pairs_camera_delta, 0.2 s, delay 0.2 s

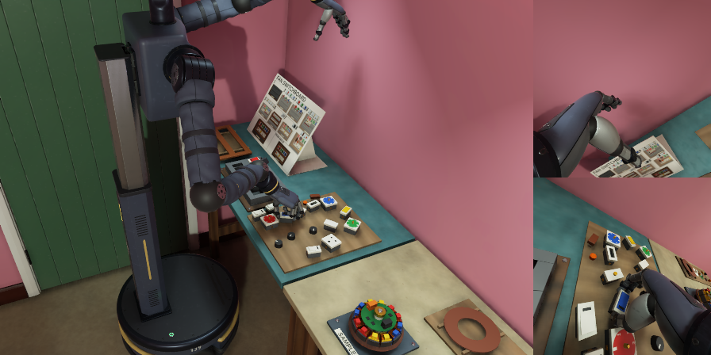R 70 135 1597, -3 82 57, 100 4 -1, 37, tips 15 22 124, 24 73 125, 6 73 125, -10 40 65, -22 39 59. L 222 -485 1552, -3 82 57, -91 21 -35, 96, tips 15 12 123, 21 -106 124, 4 -106 125, -13 -107 122, -28 -104 102. Base. Camera 1853, 3 -82 -57

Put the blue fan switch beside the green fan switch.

R: position x=+1 y=-14 z=-10 grip=-16 thumb thumb_x=+3 thumb_y=+35 thumb_z=-12 index index_x=-2 index_y=-20 index_z=-5 middle middle_x=-1 middle_y=-19 middle_z=-7 ring ring_x=+0 ring_y=+0 ring_z=-4 little little_x=+1 little_y=+1 little_z=-4 | L: position x=+0 y=+0 z=+0 | base forward=+0 left=+0 turn_left=+0.0
